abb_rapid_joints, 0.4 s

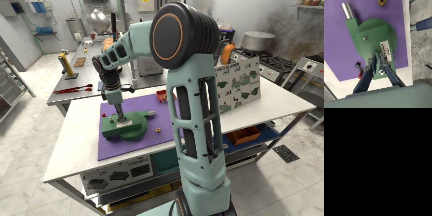R joints 7 27 34 95 -16 63 -58, 503 159 119, 1 0 -100, -100 1 -1, 11. Torso joints 305. Base. Camera 0 109 589, 71 -24 -66, -31 -95 0
MoveAbsJ [6.7,26.6,33.5,95.2,-16.4,62.8,-57.7], vmax, fine, tool0;
g_MoveTo 11.3;
Set_torso [304.7];
Set_base [0.0,0.0,0.0];

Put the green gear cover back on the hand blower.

MoveAbsJ [6.6,26.7,33.5,95.4,-16.5,62.6,-57.6], vmax, fine, tool0;
g_MoveTo 41.5;
Set_base [-0.2,0.2,0.0];
